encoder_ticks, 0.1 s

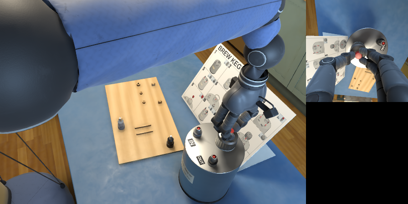R joints 112 27 -123 70 -75 26 -66, 952 -290 285, 0 0 -100, -96 -29 0, 10, tips 0 -16 176, 15 15 178, -15 17 178. Torso joints 785. Base. Camera 651 -658 845, 13 67 -73, 98 -19 0
3327,2357,648,2848,1190,2344,1297,10,0,-16,176,15,15,178,-15,17,178,785,0,0,2048

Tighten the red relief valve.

3307,2364,693,2835,1152,2314,1564,0,0,-7,173,15,9,176,-15,9,175,786,0,0,2048
